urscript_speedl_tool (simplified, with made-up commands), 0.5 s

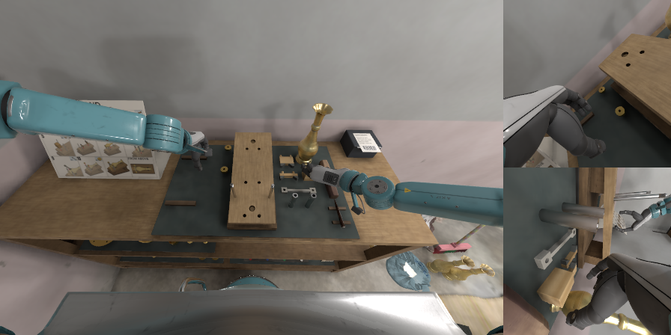R 235 488 380, 10 55 83, -98 -6 16, 49, tips 15 3 124, 15 90 125, 6 44 74. L -167 426 369, 0 100 0, -1 0 -100, 60, tips 15 -9 124, 24 -84 125, 6 -84 125. Base. Head 0 52. Camera 579, 0 79 61, 100 0 0

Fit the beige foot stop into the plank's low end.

right: speedl(in_tool([0.034, -0.004, 0.019, -0.15, -0.09, -0.22]), a=5)
right: rq_move(124)
right: set_thumb([0.000, 0.000, 0.000])
right: set_index([0.000, 0.000, 0.000])
right: set_middle([0.000, 0.000, 0.000])
left: speedl(in_tool([0.000, 0.000, 0.000, 0.00, 0.00, 0.00]), a=5)
left: rq_move(97)
left: set_thumb([0.000, 0.000, 0.000])
left: set_index([0.000, 0.000, 0.000])
left: set_middle([0.000, 0.000, 0.000])
set_base([0.000, 0.000, 0.000])
set_head([0.00, 0.00])
